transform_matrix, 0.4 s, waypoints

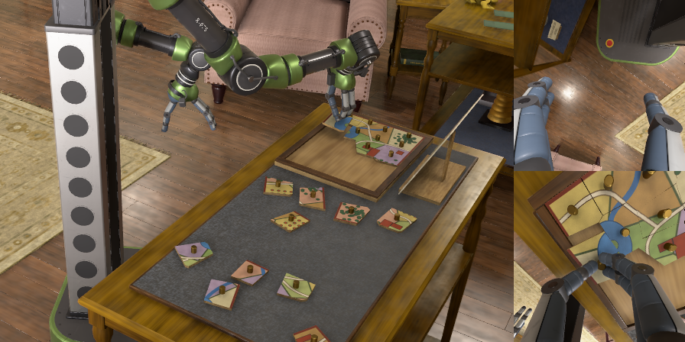R 560 114 869, 5 3 -100, 60 -80 1, 3, tips 0 -11 145, 12 8 146, -12 11 146. L 129 222 738, 16 0 -99, -99 0 -16, 126, tips 0 75 145, 12 -74 147, -12 -74 147. Base. Camera 345 -1796 1826, 0 85 -52, 100 4 6
right matrix: 0.802 0.596 0.045 0.560 0.596 -0.803 0.027 0.114 0.052 0.006 -0.999 0.869; gripper: 0.003; thumb: 0.000 -0.011 0.145; index: 0.012 0.008 0.146; middle: -0.012 0.011 0.146
left matrix: -0.001 -0.987 0.160 0.129 -1.000 0.001 -0.001 0.222 0.001 -0.160 -0.987 0.738; gripper: 0.126; thumb: 0.000 0.075 0.145; index: 0.012 -0.074 0.147; middle: -0.012 -0.074 0.147
base: 0.000 0.000 0.000

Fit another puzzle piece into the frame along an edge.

right matrix: 0.833 0.554 -0.003 0.563 0.554 -0.833 -0.003 0.129 -0.004 0.000 -1.000 0.852; gripper: 0.000; thumb: 0.000 -0.008 0.144; index: 0.012 0.007 0.146; middle: -0.012 0.008 0.145
left matrix: -0.001 -0.987 0.160 0.128 -1.000 0.001 -0.001 0.222 0.001 -0.160 -0.987 0.738
